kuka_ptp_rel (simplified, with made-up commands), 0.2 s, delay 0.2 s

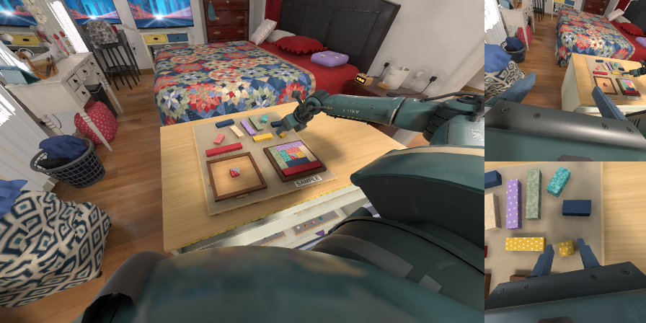R joints 79 80 -93 91 -100 44 14, 523 -493 844, 54 1 -84, 1 -100 0, 46. L joints 32 77 63 142 -59 105 42, 223 295 1209, 85 -29 -45, -33 -94 -1, 110. Torso joints 329. Base. Head -30 46. Camera 99 -40 1258, 60 -35 -72, -50 -87 0

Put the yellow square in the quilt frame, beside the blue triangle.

R: PTP_REL {A1 -0.30, A2 -0.20, A3 -0.11, A4 -0.30, A5 -0.02, A6 -0.41, A7 -0.03}
